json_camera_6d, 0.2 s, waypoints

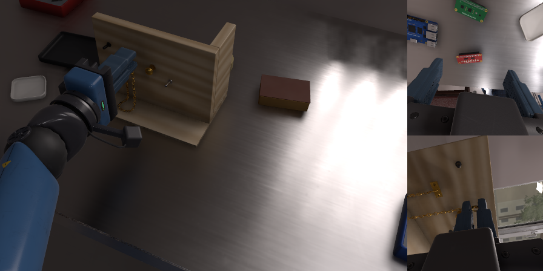R -128 -124 643, 39 -67 63, 5 -67 -74, 11. L -481 -175 664, -5 67 74, 88 38 -28, 94. Base. Camera 532, 5 -67 -74
{"right": {"position": [-0.128, -0.124, 0.643], "rotation": [-0.919, -0.325, 0.225, 0.054, -0.666, -0.744], "gripper": 0.011}, "left": {"position": [-0.481, -0.175, 0.664], "rotation": [0.469, -0.638, 0.610, 0.881, 0.379, -0.281], "gripper": 0.094}, "base": [0.000, 0.000, 0.000]}

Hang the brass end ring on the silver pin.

{"right": {"position": [-0.128, -0.124, 0.644], "rotation": [-0.918, -0.326, 0.225, 0.054, -0.666, -0.744], "gripper": 0.008}, "left": {"position": [-0.481, -0.175, 0.664], "rotation": [0.469, -0.638, 0.610, 0.881, 0.379, -0.281], "gripper": 0.094}, "base": [0.000, 0.000, 0.000]}
